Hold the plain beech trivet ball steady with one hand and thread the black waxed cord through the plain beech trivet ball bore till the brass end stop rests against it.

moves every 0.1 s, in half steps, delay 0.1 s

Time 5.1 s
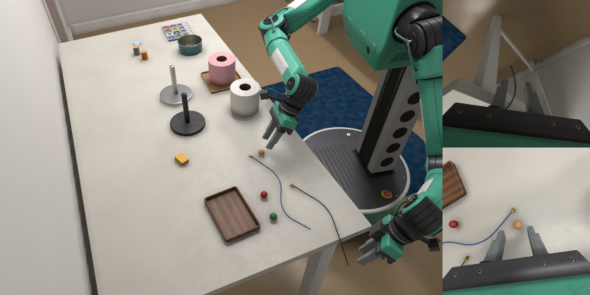C546 R527712460457589485487510599042e543666561 L581727367456590503461483410030e662715430

R486536500 L457512514504498501500
R484538499 L457514514504498501500
R488528499 L469514510
R494520498 L476512510
R493518500e509514494 L481510511
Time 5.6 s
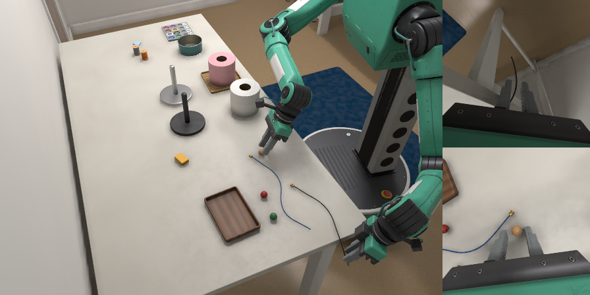C546 R523720460457589485487510599033e544668561 L571731370456590505462486409018e656716430

L488506507
R499504502 L496500502
hold
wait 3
R501498503
R501496503
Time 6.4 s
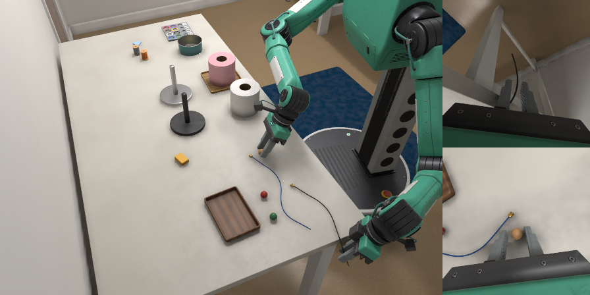C546 R523722459457589485487510599033e544670561 L570732370456590505462486409018e655716430

hold
L501498503
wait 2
L502498501500500500497
L502498501500500500496
hold
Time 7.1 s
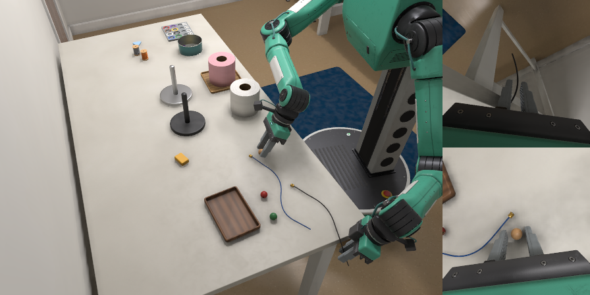C546 R523721459457589485487510599033e544670561 L570732370456590505462486409014e655716430

L501498503499500502497
hold
L502498501500500500497
L502498501
L501498503500500500497
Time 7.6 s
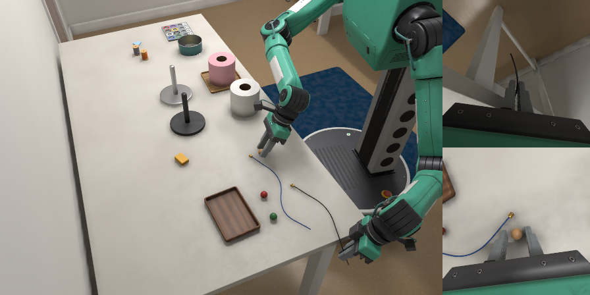C546 R523721459457589485487510599033e544670561 L570732370456590505462486409005e655716430

hold
hold
L502498501
hold
L502498501500500500509
hold
